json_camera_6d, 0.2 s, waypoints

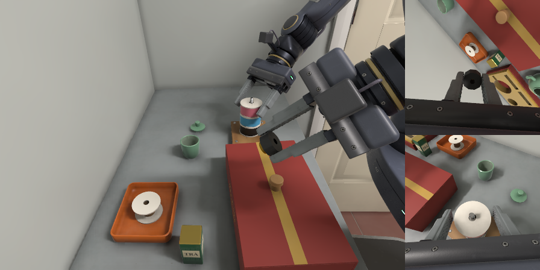R 121 -73 632, -55 83 4, -61 -43 67, 69. L 96 9 329, -68 46 57, 38 89 -27, 30. Base. Camera 415, -6 -81 -58
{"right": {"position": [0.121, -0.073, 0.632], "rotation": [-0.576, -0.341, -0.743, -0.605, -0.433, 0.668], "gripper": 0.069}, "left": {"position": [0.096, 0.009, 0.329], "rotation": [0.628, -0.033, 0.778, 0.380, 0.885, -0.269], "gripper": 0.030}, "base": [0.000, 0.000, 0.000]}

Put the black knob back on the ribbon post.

{"right": {"position": [0.121, -0.084, 0.624], "rotation": [-0.575, -0.341, -0.744, -0.605, -0.435, 0.667], "gripper": 0.078}, "left": {"position": [0.097, 0.003, 0.340], "rotation": [0.649, -0.039, 0.760, 0.392, 0.873, -0.290], "gripper": 0.000}, "base": [0.000, 0.000, 0.000]}
